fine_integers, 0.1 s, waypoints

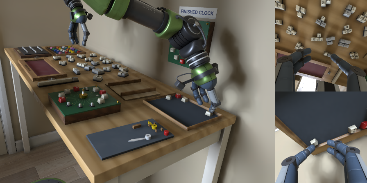R 543 -378 855, 44 2 -90, 28 95 16, 30, tips 0 -24 145, 12 23 146, -12 23 146. L 377 261 955, 0 -1 -100, 26 -97 1, 50, tips 0 34 145, 12 -34 146, -12 -33 147. Base. Camera -10 -746 1129, 56 74 -37, 81 -58 6
54331,-37843,85525,4274,26525,1257,3011,0,-2426,14548,1152,2331,14629,-1151,2259,14636,37712,26149,95452,31080,4134,37,5046,0,3398,14534,1152,-3372,14623,-1152,-3344,14660,0,0,0

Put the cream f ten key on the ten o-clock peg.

54318,-38447,86363,4964,26399,1095,2991,0,-2420,14543,1152,2342,14623,-1151,2192,14651,37714,26181,95447,31031,4153,35,5083,0,3404,14529,1151,-3370,14620,-1151,-3359,14656,-48,6,0
